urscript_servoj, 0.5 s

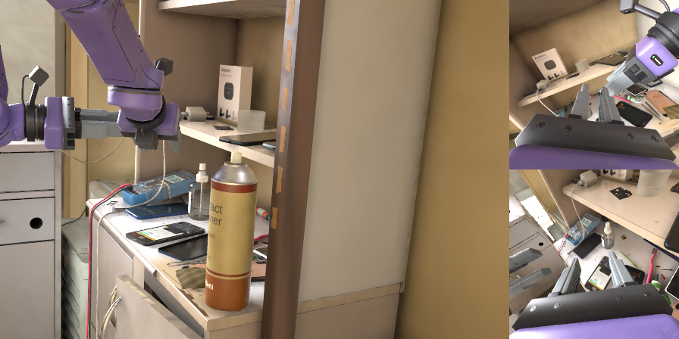R joints 125 26 42 101 32 -3 88, 596 10 190, 47 71 -53, 83 -55 0, 52. L joints 144 -13 27 131 -11 98 111, 527 57 219, 98 -18 0, -15 -85 -50, 21. Torso joints 606. Camera 237 -937 350, 50 84 -19, 86 -50 7
servoj([2.1780, 0.4485, 0.7365, 1.7654, 0.5521, -0.0538, 1.5333]) # right
rq_move(113) # right
servoj([2.5102, -0.2295, 0.4647, 2.2886, -0.1899, 1.7058, 1.9421]) # left
rq_move(198) # left
set_torso([0.606])

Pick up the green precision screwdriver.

servoj([2.1397, 0.4629, 0.7583, 1.7616, 0.4017, -0.0360, 1.6421]) # right
servoj([2.4845, -0.2524, 0.4529, 2.2763, -0.1977, 1.7260, 1.9498]) # left
set_torso([0.569])
